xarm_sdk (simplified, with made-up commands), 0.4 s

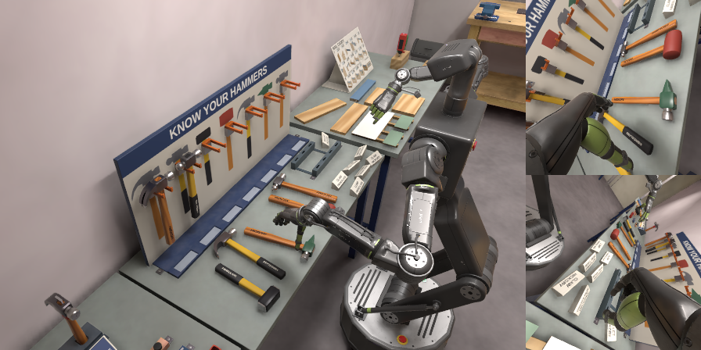R 355 -373 201, 35 0 -94, 0 100 0, 17, tips 15 25 124, 16 69 125, 6 44 75, -10 40 66, -21 39 60. L 358 454 176, 16 19 -97, -78 62 -1, 96, tips 15 12 123, 21 -106 124, 4 -106 125, -12 -107 121, -27 -102 103. Base. Camera -79 1291 1186, 43 -66 -62, -85 -53 -2
right.set_servo_cartesian([355.3, -373.4, 200.8, -179.9, 20.3, 179.8])
right.set_gripper_position(148)
right.move_thumb(14.9, 24.6, 124.2)
right.move_index(15.5, 69.0, 125.0)
right.move_middle(6.3, 43.5, 74.8)
right.move_ring(-9.6, 40.4, 65.8)
right.move_little(-21.5, 39.1, 60.1)
left.set_servo_cartesian([358.0, 454.4, 176.4, -179.5, 14.5, -128.4])
left.set_gripper_position(850)
left.move_thumb(15.1, 12.4, 122.9)
left.move_index(20.9, -106.0, 124.1)
left.move_middle(4.5, -106.5, 125.5)
left.move_ring(-12.4, -106.9, 121.5)
left.move_little(-27.5, -102.1, 103.4)
base.move(0.0, 0.0, 0.0)

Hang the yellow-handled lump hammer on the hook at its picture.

right.set_servo_cartesian([355.4, -373.3, 200.6, -179.9, 20.2, 179.8])
right.set_gripper_position(146)
right.move_thumb(15.0, 24.5, 124.2)
right.move_index(15.4, 69.2, 125.0)
right.move_ring(-9.6, 40.4, 65.2)
right.move_little(-21.3, 39.1, 60.2)
left.set_servo_cartesian([358.9, 498.4, 163.9, -179.5, 11.6, -100.5])
left.move_thumb(15.5, 12.5, 122.4)
left.move_index(21.1, -105.4, 124.3)
left.move_middle(4.4, -106.0, 125.4)
left.move_ring(-12.6, -106.8, 121.5)
left.move_little(-27.8, -103.9, 102.4)
